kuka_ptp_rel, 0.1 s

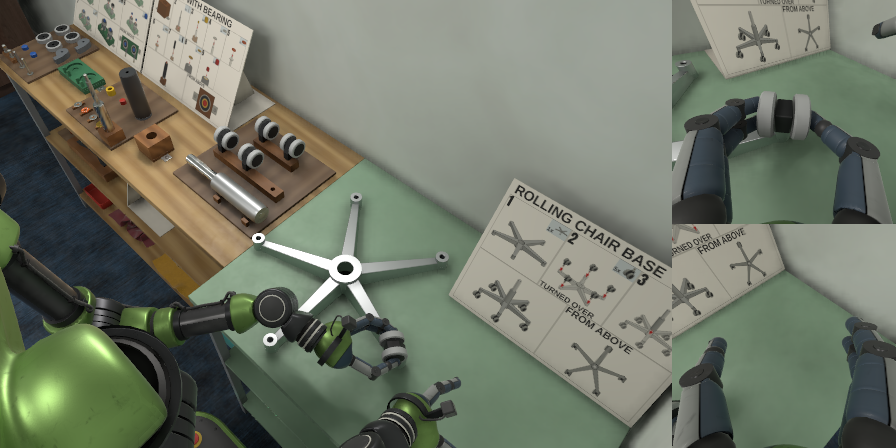R joints 41 -17 138 44 -74 73, 450 -435 144, 64 -51 -57, -62 -79 0, 126, tips 0 -75 146, 12 74 147, -12 74 147. L joints -41 4 97 57 -49 44, 502 -237 74, 71 -60 -35, -65 -76 -1, 43, tips 0 30 145, 12 -30 146, -12 -30 146. Torso joints 514. Base. Camera 107 -479 1033, 45 43 -78, 68 -73 -1

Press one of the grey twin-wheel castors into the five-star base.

R: PTP_REL {A1 -0.05, A2 0.09, A3 -0.10, A4 -0.05, A5 0.01, A6 0.04}
L: PTP_REL {A1 0.02, A2 0.01, A3 -0.85, A4 0.64, A5 0.40, A6 -0.93}
L: GRIP(27.6)
